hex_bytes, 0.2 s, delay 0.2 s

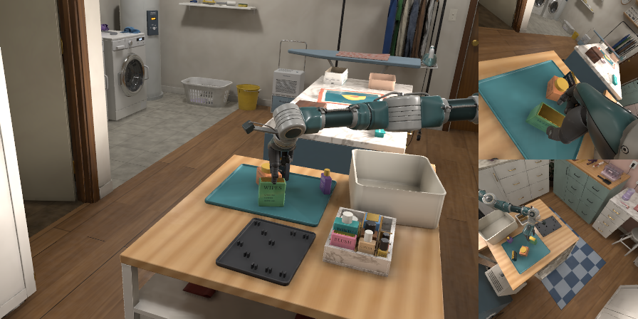R 121 517 1196, -1 100 2, -1 -2 100, 33, tips 15 14 124, 15 80 125, 6 44 74, -10 41 66, -21 39 60. Base. Camera 618, 2 37 93, 100 -4 0

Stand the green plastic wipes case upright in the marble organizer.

7FF7FD85F7F480C7FEA89800800800800800800800800800800800800800800800800800800
